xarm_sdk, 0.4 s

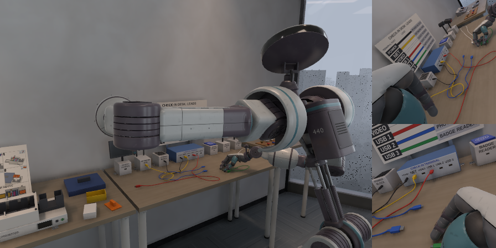R 672 -184 817, 10 77 -63, 99 -15 -3, 9, tips 22 37 153, 23 79 155, 9 55 93. L 596 481 1088, 16 -10 -98, -60 78 -18, 10, tips 22 -37 154, 23 -79 155, 9 -55 93. Base. Camera -472 917 1425, 81 -55 -18, -56 -83 0
right.set_servo_cartesian([671.7, -184.0, 817.1, -176.8, -51.0, 78.7])
right.set_gripper_position(66)
right.move_thumb(21.9, 37.3, 153.1)
right.move_index(23.4, 79.2, 154.7)
right.move_middle(8.8, 54.7, 93.2)
left.set_servo_cartesian([595.6, 481.4, 1087.9, -169.6, 3.5, -141.8])
left.set_gripper_position(69)
left.move_thumb(22.0, -36.8, 153.7)
left.move_index(23.2, -78.9, 155.0)
left.move_middle(8.7, -54.6, 93.1)
base.move(0.0, 0.0, 0.0)

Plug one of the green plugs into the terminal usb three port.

right.set_servo_cartesian([671.1, -192.8, 817.4, -176.9, -51.0, 78.8])
right.set_gripper_position(67)
right.move_thumb(20.0, 37.3, 153.1)
right.move_index(23.3, 79.7, 154.9)
right.move_middle(8.0, 54.1, 92.7)
left.set_servo_cartesian([595.6, 481.4, 1087.8, -169.6, 3.5, -141.8])
left.set_gripper_position(68)
left.move_thumb(21.8, -36.9, 153.7)
left.move_index(22.3, -79.5, 154.9)
left.move_middle(8.9, -54.6, 92.9)
base.move(0.1, 0.0, 0.0)
